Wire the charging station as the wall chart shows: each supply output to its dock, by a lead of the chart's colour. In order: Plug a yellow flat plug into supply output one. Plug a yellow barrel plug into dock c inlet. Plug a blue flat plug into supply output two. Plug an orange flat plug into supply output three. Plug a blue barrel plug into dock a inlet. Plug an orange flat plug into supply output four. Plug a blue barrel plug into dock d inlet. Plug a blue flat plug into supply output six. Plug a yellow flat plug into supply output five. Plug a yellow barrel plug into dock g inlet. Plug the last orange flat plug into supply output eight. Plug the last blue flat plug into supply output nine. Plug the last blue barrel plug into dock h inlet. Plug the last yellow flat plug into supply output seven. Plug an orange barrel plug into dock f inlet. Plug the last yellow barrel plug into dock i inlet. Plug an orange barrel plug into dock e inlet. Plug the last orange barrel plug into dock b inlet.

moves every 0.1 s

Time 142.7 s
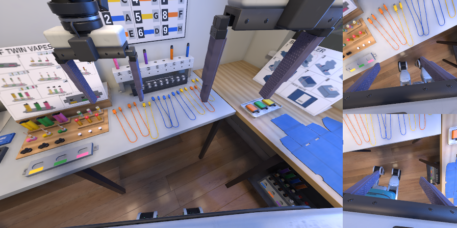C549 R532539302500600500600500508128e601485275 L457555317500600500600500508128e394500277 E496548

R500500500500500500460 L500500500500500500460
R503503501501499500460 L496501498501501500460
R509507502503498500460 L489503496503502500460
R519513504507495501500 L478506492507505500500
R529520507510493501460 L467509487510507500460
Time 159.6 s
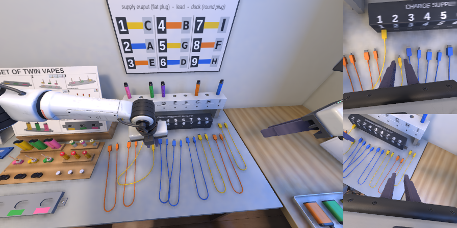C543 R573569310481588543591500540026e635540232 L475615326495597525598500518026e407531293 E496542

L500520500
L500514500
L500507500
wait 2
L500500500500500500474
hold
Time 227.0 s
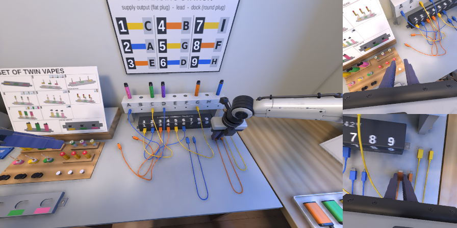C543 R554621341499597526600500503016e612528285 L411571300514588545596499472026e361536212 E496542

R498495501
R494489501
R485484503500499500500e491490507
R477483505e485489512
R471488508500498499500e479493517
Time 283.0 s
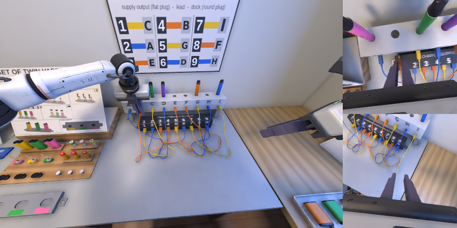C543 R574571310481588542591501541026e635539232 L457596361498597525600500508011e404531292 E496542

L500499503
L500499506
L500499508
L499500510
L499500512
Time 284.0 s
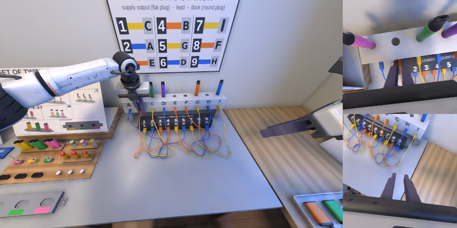C543 R574571310481588542591501541026e635539232 L457596365498597524600500507011e408531294 E496542

L500500498
hold
hold
L500500498500500500510
hold
hold
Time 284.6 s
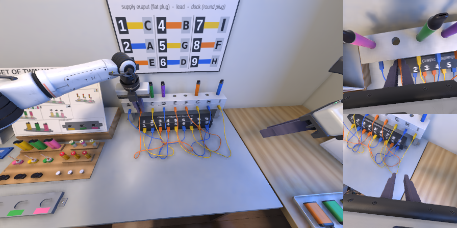C543 R574571310481588542591501541026e635539232 L457596365498597526600500507011e406531293 E496542

hold
hold
hold
L500498500
L500494498
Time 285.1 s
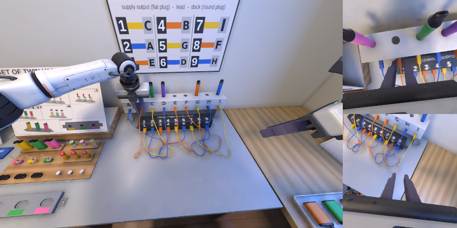C543 R574571310481588542591501541026e635539232 L457595364498597526600500507021e406531293 E496542

L498489492500501500500
L494485485501502500500
L488484475502503500505
L483486465503505500500
L479488460503506500500
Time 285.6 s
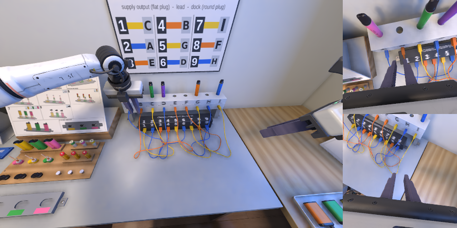C543 R574571310480588542591501541026e635539232 L452588353499596529600500502021e395528286 E496542

L478489457503506500500
L477490456503507500500
L477491456503507499500
L476490457503506499500e466499457
L474489458503506500500e469497453
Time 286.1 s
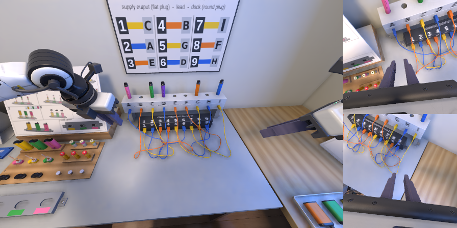C543 R574571310480588542591501541026e636539232 L440582329504593537599499490026e374527265 E496542

L471488461503507500500e472503449
L468487465503507499500e475507443
L465486468502506499500
R500500500 L463485469503506499500
L465486471503506500500
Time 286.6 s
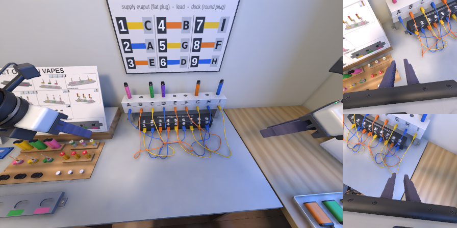C543 R574571310480588542591501541026e635539232 L422574310510590543597499478026e361531231 E496542

L470489474502505500500
L477493479501504500500
L486497486
L493499492500501500500
hold
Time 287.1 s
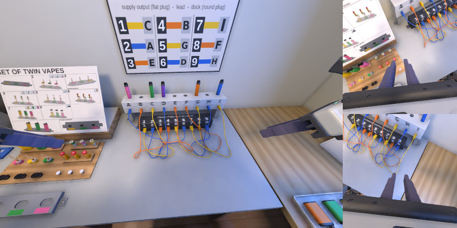C543 R574571310480588542591501541026e635539232 L411571300513588545596500471026e361536212 E496542

hold
hold
hold
hold
hold
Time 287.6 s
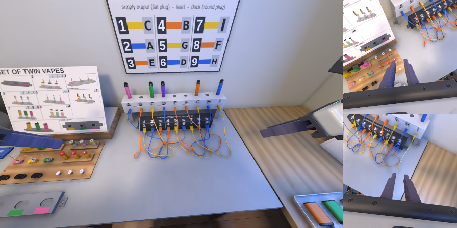C543 R574571310481588542591501541026e635539232 L411571300513588545596500471026e361536212 E496542

hold
hold
hold
hold
hold
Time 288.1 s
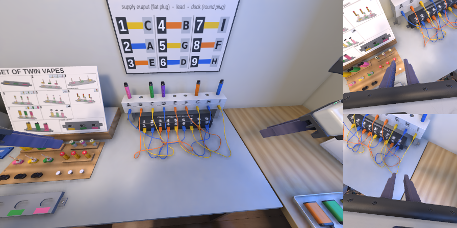C543 R574571310481588542591501541026e635539232 L411571300513588545596500471026e361536212 E496542

done
